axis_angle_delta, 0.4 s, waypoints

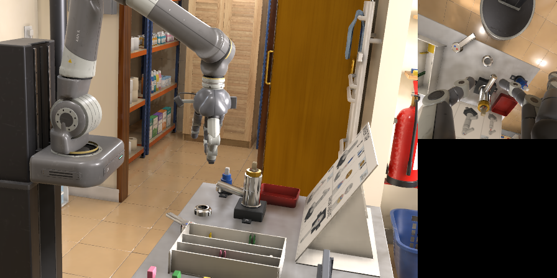R 467 -71 184, 1 0 -100, -27 96 0, 51, tips 0 -39 175, 30 124 158, 0 36 177, -30 124 157. Camera 648 -1448 604, -13 95 -27, 99 15 6

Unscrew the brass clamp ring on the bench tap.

position: 6.0 1.3 2.4; rotation: -0.01 0.02 -1.00 15.0; gripper: 5.0; thumb: 0.0 0.1 0.1; index: 0.0 0.1 -0.1; middle: 0.0 0.0 0.0; ring: 0.0 0.1 -0.1
